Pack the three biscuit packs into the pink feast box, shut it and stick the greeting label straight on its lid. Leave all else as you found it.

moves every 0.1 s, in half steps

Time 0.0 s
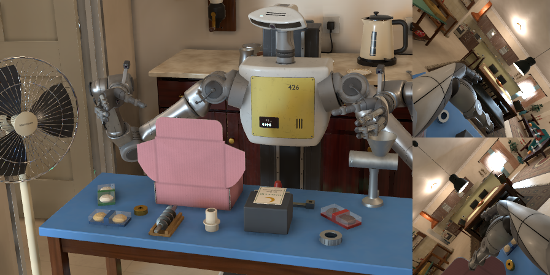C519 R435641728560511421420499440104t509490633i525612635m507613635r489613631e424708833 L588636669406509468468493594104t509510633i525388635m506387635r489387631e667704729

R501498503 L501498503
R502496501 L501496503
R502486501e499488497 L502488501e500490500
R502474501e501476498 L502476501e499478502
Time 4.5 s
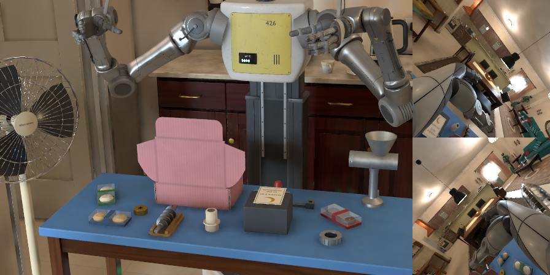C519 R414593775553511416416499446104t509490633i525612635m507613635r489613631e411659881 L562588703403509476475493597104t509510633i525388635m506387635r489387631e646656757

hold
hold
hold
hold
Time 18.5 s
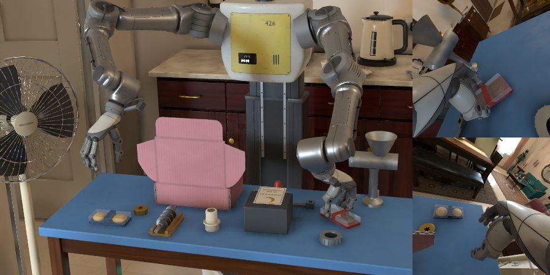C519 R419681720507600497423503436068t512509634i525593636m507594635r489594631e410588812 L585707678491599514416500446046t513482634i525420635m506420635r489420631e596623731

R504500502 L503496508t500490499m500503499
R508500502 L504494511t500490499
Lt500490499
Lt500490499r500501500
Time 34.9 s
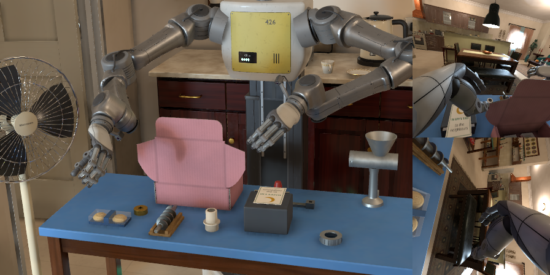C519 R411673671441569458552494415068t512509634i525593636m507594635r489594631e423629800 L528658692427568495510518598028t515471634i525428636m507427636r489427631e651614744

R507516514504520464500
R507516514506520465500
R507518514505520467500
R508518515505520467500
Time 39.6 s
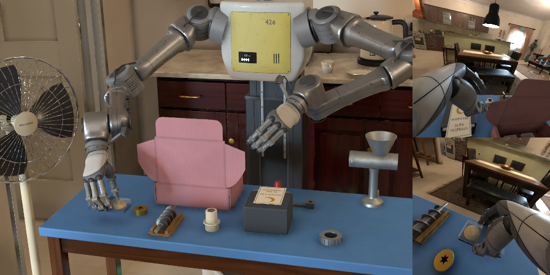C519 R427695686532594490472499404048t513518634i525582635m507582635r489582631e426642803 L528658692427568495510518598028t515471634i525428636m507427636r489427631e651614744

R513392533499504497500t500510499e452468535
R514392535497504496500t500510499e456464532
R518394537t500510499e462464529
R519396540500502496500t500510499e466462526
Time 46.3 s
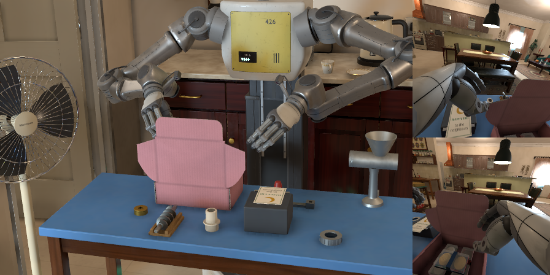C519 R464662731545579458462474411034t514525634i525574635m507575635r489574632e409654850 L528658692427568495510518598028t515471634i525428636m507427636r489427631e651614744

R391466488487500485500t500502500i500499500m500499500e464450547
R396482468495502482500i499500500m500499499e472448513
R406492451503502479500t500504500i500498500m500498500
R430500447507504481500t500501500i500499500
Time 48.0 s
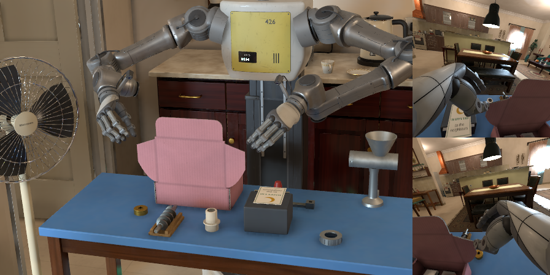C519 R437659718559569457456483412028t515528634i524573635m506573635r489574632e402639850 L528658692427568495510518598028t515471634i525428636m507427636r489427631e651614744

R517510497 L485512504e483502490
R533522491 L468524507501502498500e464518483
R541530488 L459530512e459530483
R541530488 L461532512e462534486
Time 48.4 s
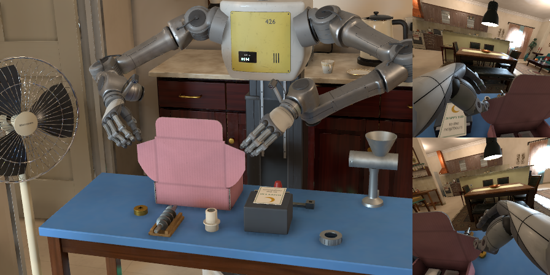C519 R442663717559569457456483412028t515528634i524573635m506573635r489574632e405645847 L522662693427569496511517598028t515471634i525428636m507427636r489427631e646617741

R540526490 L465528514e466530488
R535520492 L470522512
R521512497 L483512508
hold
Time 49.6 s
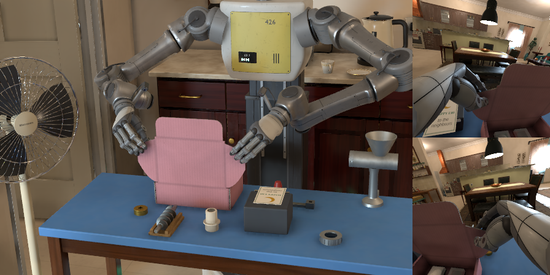C519 R449667715559569457456483412014t516534634i524566635m506563635r489563632e409651845 L516667695427569496511517598007t516462635i525439636m507438636r489436631e640622740

Rt501503500i500495500m500495500r500494500 Lt501494500i500506500m500506500r500505500
Rt501504500i500495500m500495500r500494500 Lt501495500i500506500m500506500r500505500
Ri500495500m500495500r500495500 Lt500498499i500502499m500501499r500506500
Rt501504501i500495500m500495500 Lt501494498i499504498m500502499r500508500
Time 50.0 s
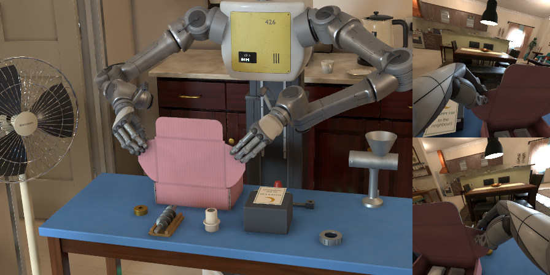C519 R449667715559569457456483412004t517538634i525560636m506557636r489557632e409651845 L516667695427569496511517598001t517460635i525443636m507442636r489442632e641622740

Ri500495500r500500499 Lt501489496i498506497m500502498r500506500
Rt500501500i500498500m500499500r500498499 Lt502485494i499504497m500503498r500502499
Rt500504498i500498499m500498499 Lt502485495r500502499
Rt501509497i499497498m500497498r500499499 Lt502486495
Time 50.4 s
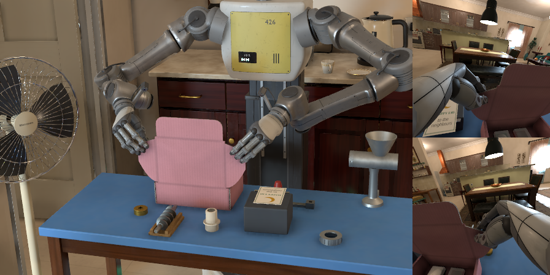C519 R449667715559569457456483412001t517540634i525557635m507556636r489556631e409651845 L516668695428569496512517598000t517458634i525443635m507443635r489444632e640622740

Rt501511496i499495498m500496498r500499499 Lt501488496i499505497r500502499
Rt501510497 L501496503500498500500t501488496i499506498r500503499
R502498505503508499500t501511497i499494498m500495498 L502498505503492499500t501488496
R505498509505516498500t501510497 L502498510507484499500t501488496
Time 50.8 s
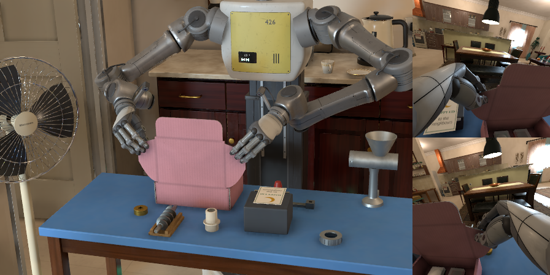C519 R449668715558569456452484413000t517541634i524556635m507556636r488556631e409652845 L516668695428569495508516598000t517458634i525443635m507443635r488444633e640622739

R507498512509524495500t501510497m499495498 L503496512512474499500t501488496r500504498
R509498513512530493500t501510496 L501496516514468498500t501488496i499505498
R511498514513534491500t501510496 L499498517516466499500t501488496e467500486
R514498513514534489500t501511496i499496498 L498498519517466501500t501488496e464502487
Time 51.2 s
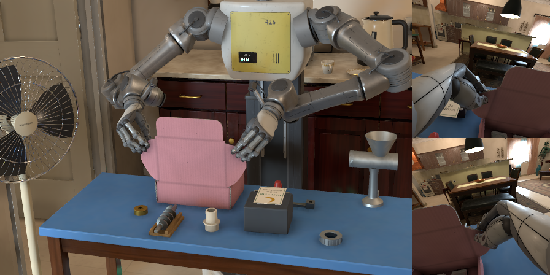C519 R450668718551570450434494425000t517540634i524555635m506556636r488558631e414660844 L516668698431571486486506599000t517459634i525444635m507443635r488443633e636622738

R515498511513534486500t501511497 L496498518518466504500t501488496
R517496510513534486500t500511497i500497499 L493498519518466504500t501488496i499504499e463528494
R519498511511534485500t500511497 L493498519517466506500t501488496e461546499
R520498509510532485500t500511497 L491498520516468508500t501488496e460560505
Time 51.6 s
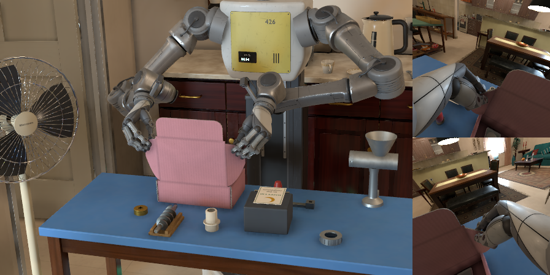C519 R452667720545570444418507443000t517541634i525555635m506556636r488558631e420666840 L516667701432570478463493593000t517458634i525443636m507443635r488444632e629627736

R522500510507532481500t500510497m500494497 L490500522515468511500t501488496i499505498e457568511
R522500510502532481500t500510497 L490502522513466515500t501488496e455574516
R523502511500534482500t500510496 L489502523510466516500t501488496e449582523
R525504512497534483500t500511496 L489504523506466516500t500488496r501502499e447586528
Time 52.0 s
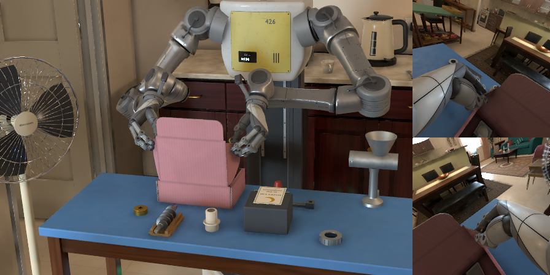C519 R455668722539565435409519464000t517540634i525555635m507556635r488556631e428672836 L514667704432566468443481580000t517458634i525443636m507443634r488445631e621642740

R526506515493532481500t500511496 L490506526504466520500t500488496e448588535
R525508516489532481500t500511497 L489510528500466522500t500488496e448588544
R526512519486530482500t500512496m500495498 L489514532498468523500t500488496r500502499e450590554
R529518523484528483500t500512496i499497499 L489520537495472524500t501488496r500502499e456588561
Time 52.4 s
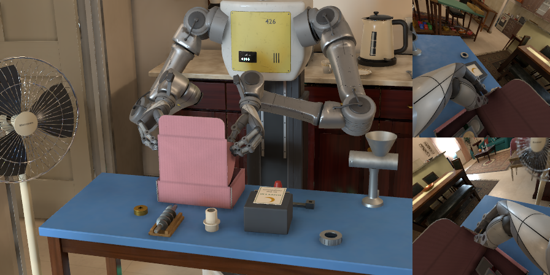C519 R459669725530555422406528483001t517539635i525555635m507557636r488556631e439681837 L513669709433556451430472565002t517460635i525442636m507441635r489443632e611659748

R528528529476524484500t501513496e553548543 L493528543488476525500t501487496e469588570
R528536533472518489500t501513496i499498499r500499500e549548565 L497538547482482525500t501487496e484586576
R525544536471512495500t501514496e545544579 L500546547480488519500t501487496e498578579
R521552534475508501500t501514496e540536583 L502552543478492514500t501486496i499505498e504572584
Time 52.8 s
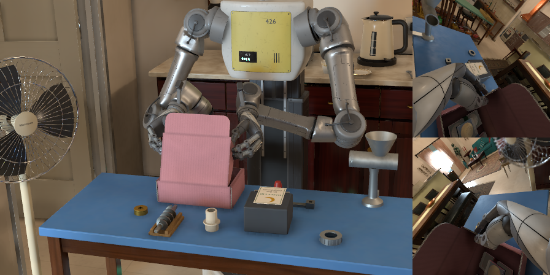C519 R463674733521537410405530490003t516538635i525556635m508559637r488559632e449690849 L514674717433539436425470560004t517461635i525442636m507440636r489441633e607676763

R517554530476504509500t501513496m498491496r500496498 L503556537474496508500t501486496m499507497e511566585
R514554527478500514500t501513496e537524580 L503554530473500501500t501486496e517556581
R510542520482494514500t501513496m498490495e535518567 L505544522479504499500e523536559
R507528514489492510500t501512496r500498499e522510548 L507530514484508497500e525518536
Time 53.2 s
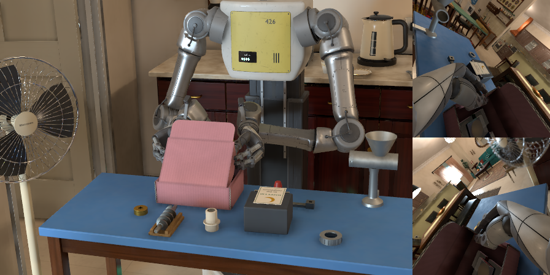C519 R464683738518526405403519487002t517539634i525556635m507559637r488557631e456695865 L516683722434527430425481563002t517459635i526442636m507440636r489442632e610687778

R504516506495492506500t501512496e508504526 L503516508
Rt501512496e500500509
Rt501512496 L499502502500504500500
R504502500t501512496 L499502502
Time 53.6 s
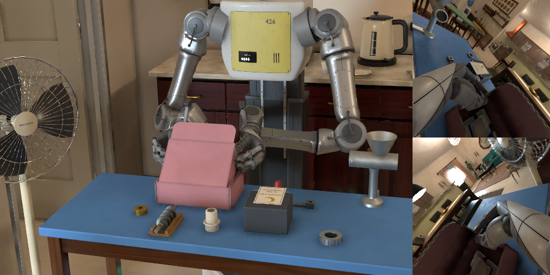C519 R464684738519525405402517485002t517539634i525557635m506559637r488557631e457696868 L516684723433526430426483565002t517459635i526442636m507440636r489442632e612688780

Rt501512496
Rt500509497i500497499m500492496r500499500
Rt500503499i500499500m500497499e506502501
Rt500499500i500501500m500501500r500501500
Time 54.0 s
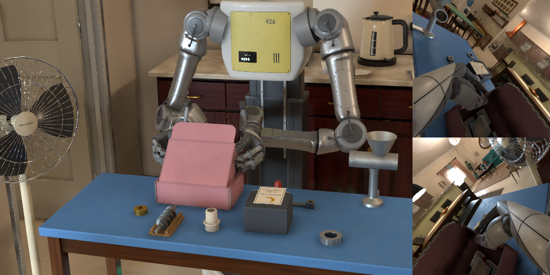C519 R464684738519525405403517485003t517538634i525557635m507559637r488557631e458696868 L516684723433526431426484565003t517459635i526442636m507440636r489442632e612688780

Re511504501 Lt502488496i498506498m499507497r500505497
Rt500499500i500501500m500501500r500502500
Ri500501500m500501500
Rt500497500i500503500m500503500r500503500
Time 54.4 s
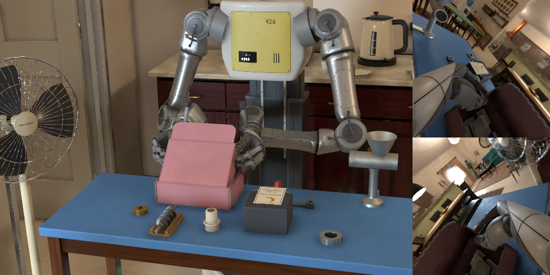C519 R464684738519525405403517485007t516537634i525559635m507561637r488559631e460696869 L516684723433526431426484565003t517460635i525442636m506441636r489443631e612688780

Rt499494500i500509499m499509499r500508500 Lt502488496r500503499
R502500501t499491500i500514499m499511498r500510500
Rt499492500i499513500m499513498r500511500
Rt499496500i500506501m500506500
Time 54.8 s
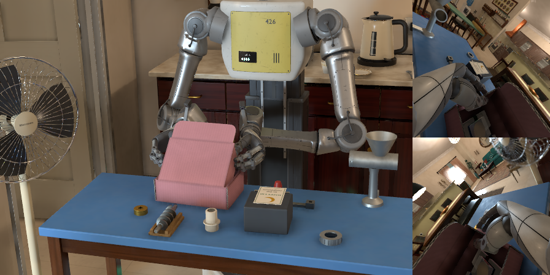C519 R465685738520525405403517484029t515528634i525573635m506574635r488571631e459696869 L516684723433526431426483566001t517459634i525443636m506442635r489442631e612688780

Rt500499500m501501500
Rt500501500
Ri500499500m500498500e509504500
R501498503t500501500m500499500e517506501
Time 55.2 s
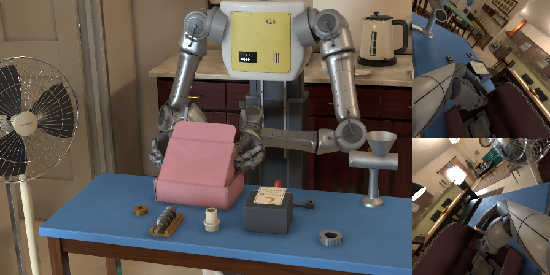C519 R465685738520525405403517484028t515529634i525573636m506573635r488573631e460697869 L516684723432526431426483566001t517459634i525443636m506442635r489442631e612688780

Re514504502
R501496507
R506490525
R508486544t500498500i500502500m500502500r500502500
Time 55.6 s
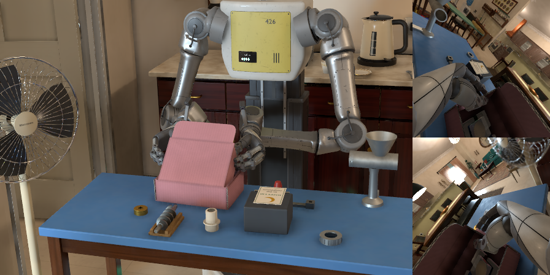C519 R465684742520525405403517484027t515529634i525572636m506573635r488573631e462697871 L516684723432526431427483566001t517459634i525443636m506442635r489442631e612688780

R496482551503496499500t499495500i500505500m500505500r500505500e476490542
R472478549507490499500t499492500i500508500m500508500r500508500
R441478536514480498500t498490500i500510500m500510500r500510500
R424476521520474496500t498489500i500511500m500511500r500511500e363430523
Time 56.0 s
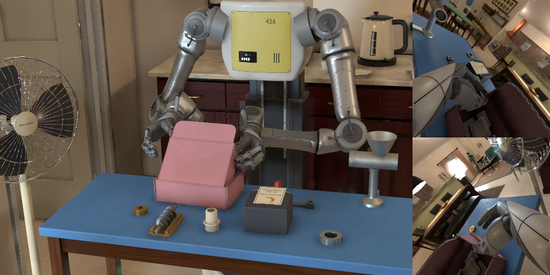C519 R457680750530532410405520476046t513520634i525582636m507582635r488583631e452692880 L516684723432526431427483566001t517459634i525443636m506442635r489442632e612688780

R432476499521470497500t498489500i500511500m500511500r500511500e353414497
R451476477521470497500t498489500i500511500m500511500r500511500e370410471
R470478457523470498500t499491500i500509500m500509500r501509500e388412447
R481480447523472498500e402410431
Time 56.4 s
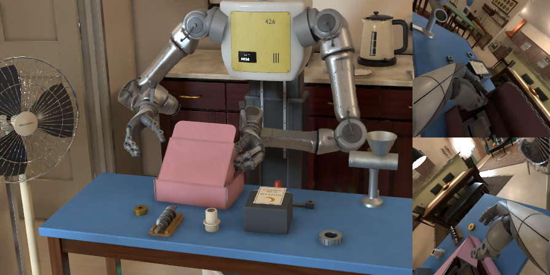C519 R449677746547542422412526461070t512508634i525594636m507594635r488595631e424674876 L516684723432526431426483566001t517459634i525443636m506442635r489443631e613688780

R488480441523472498500e414410424 Lt501489497i500504499m500507497
R492482438523470498500
R494482437524470496500
R497484437524470496500
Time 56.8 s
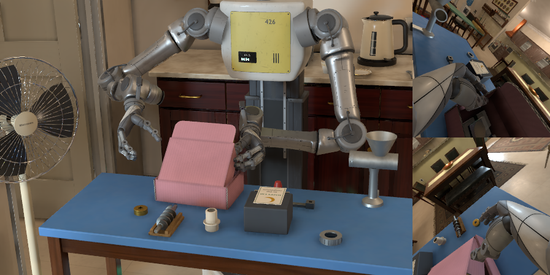C519 R447674734562552442422536449074t511505634i525596636m507596635r489597631e409656860 L516684723432526431426483566001t517460635i525443636m507442635r489443631e613688780

R505488434523470498500
R515494432523472498500
R534504432521472497500
R556516434521472499500
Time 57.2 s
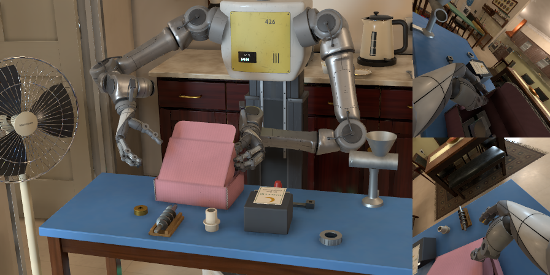C519 R452674719575558468437548439075t511505634i525596636m507596635r489597631e406644840 L516684723433526431426483566001t517460635i525443636m507442635r489443631e613688780

R574528442516478499500
R580534454512484499500
R569536471509490500500
R552534485506494501500
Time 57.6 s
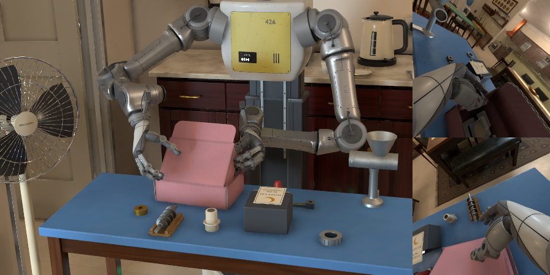C519 R467681711579559482445554437075t511505634i525596636m507596635r489597631e414645823 L516684723432526431426483566001t517460635i525443636m507442635r489443631e612688780

R534534498
R522532506e511514496
R510518507
R505504504
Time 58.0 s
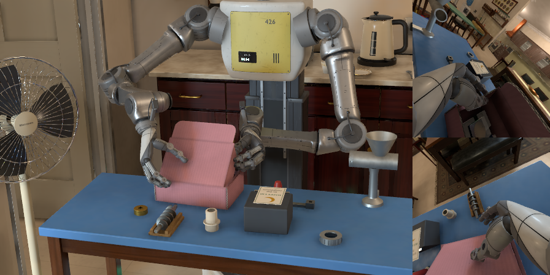C519 R471686711578560483445555437075t511505634i525596636m507596635r489597631e416648822 L516684723432526431427483566001t517460635i525443636m507442635r489443631e613688780

hold
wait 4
R499496502
hold
hold
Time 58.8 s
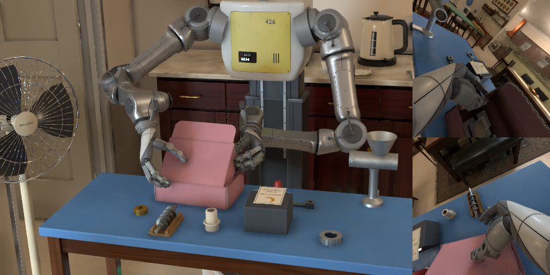C519 R470686711578560483445555437075t511505634i525596636m507596635r489597631e416648822 L516684723432526431427483566001t517460635i525443636m507442635r489443631e613688780

hold
R500498509500502500500
R498498514500506500500
R497498516500508500500
R498498514500508500500 Lt502491498i499503499m500505497r500502499
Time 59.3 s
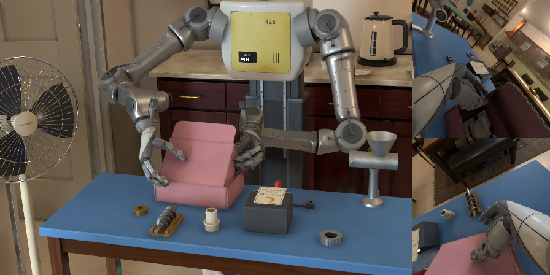C519 R470686713578560480443555439075t511505634i525596636m507596635r489597631e415649824 L516684723432526431427483566001t517460635i525443636m507442635r489443631e613688780

R498498508 Lt501497499i500501499m500502499r500501500e498506510
Lt500501500i500499500m500499500r500499500
hold
Lt500501500i500499500m500499500r500499500
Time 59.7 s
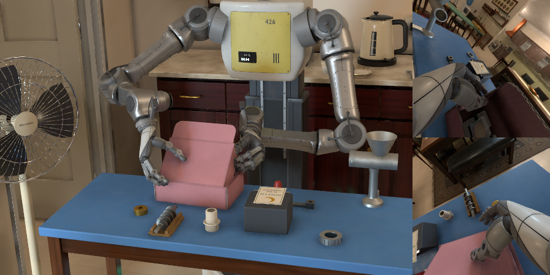C519 R469686714577560479441555440075t511506634i525596636m507596635r489597631e415649825 L516685723432526431427483566004t517461635i526442636m507441636r489442632e612689781

Li500499500m500499500r500499500
Lt500503500i500497500m500497500r500497500
Lt499506500i500491500m500492500r500490500
Rt500500499 Lt499508499i499489499m499488499r500491499
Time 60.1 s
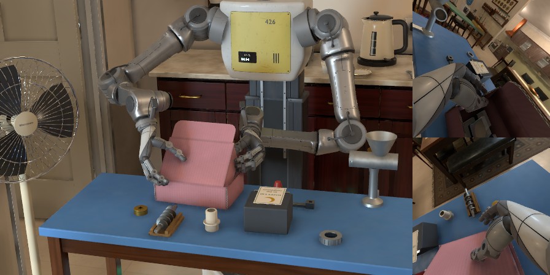C519 R469686714577560479441555440074t511506634i525596636m507596635r489597631e415649825 L516685723432526431427483566011t516464635i526438636m507437636r489438632e612689781

Lt499508500i499489500m500489500r500489499
Lt499505500i500494500m500495500r500494500
Lt500502500
Le497504507
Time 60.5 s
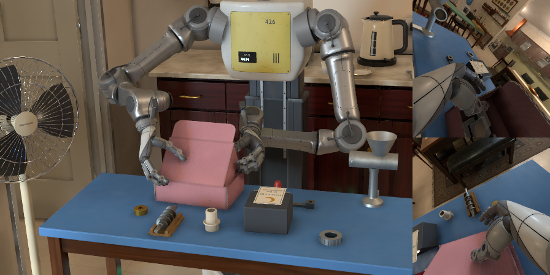C519 R469686714577560479441555440074t511506633i525596636m507596635r489597631e415649825 L516685723432526431427483566028t515471635i525428636m507427635r489427631e612689781

hold
L503498504e496510518
Le494512522
L506498507e493514528
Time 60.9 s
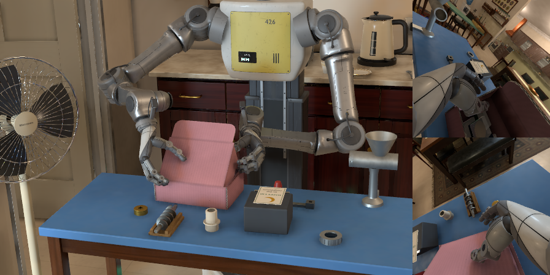C519 R469686714577559479441555440074t511506633i525596636m507596635r489597631e415649825 L516685723432526432427483566027t515471634i525428636m507428635r489427631e612691785

Rt500499501 L510492525e497522547
L516486545t500497500i500502500m500502500r500502500e497530572
R503498504 L510484553496502494500t501494500i500506500m500505500r500505500e490528573
L499488553492504483500r500505500e484520557
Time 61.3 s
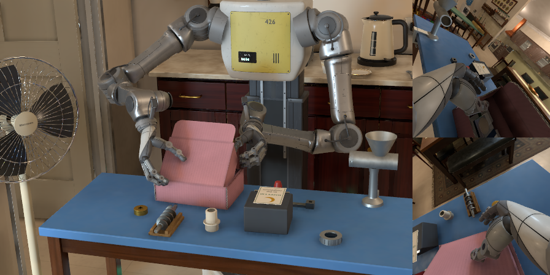C519 R469686714578559479441555440074t511506634i525596636m507596635r489597631e415649825 L518682731432527432427485567023t515469634i525430636m507430635r489429631e611696798

L483496545490508473500t501495500i500506500m500505500r500505500
L470498539489510468500t501496500i500506500m500505500r500505500
L469496532487512467500t501496500i500506500m500505500r500505500
L475494530487512467500t501496500i499506500m500505500r500505500
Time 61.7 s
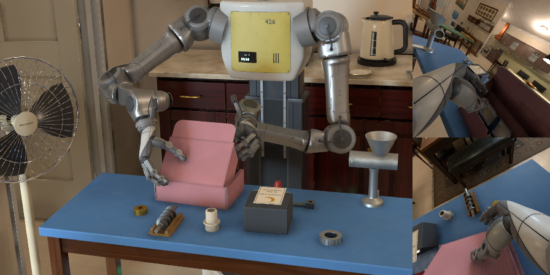C519 R469686714578559479442555440075t511505634i525596636m507596635r489597631e415649825 L513682739435537434431506572010t516463634i525438636m507436635r489436631e607697800

Rt500500499 L481492526487514467500t501496500i499506500m500505500r500505500
L486488524489516466500t501496500i500506500m500505500r500505500e499490469
L490486522489518468500t501496500m500505500r500505500e506488465
L492484521489518468500t501496500m500505500r500504500e507486466
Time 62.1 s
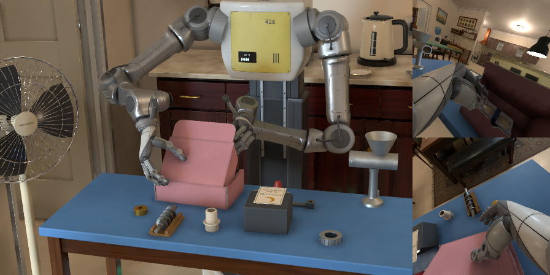C519 R469686714577560479441555440075t511505633i525596636m507596635r489597631e415649825 L509681744438547437443528577000t517458634i525444636m507442635r489442632e606695795

L495484520489518468500m500501500e508486469
L496482518489518468500t500496498i499503498m500501499e509486467
L497482516489520468500t501491497i498506498m500502499e508486464
L497478516488520470500t501489496i498507497m500504498e508484464
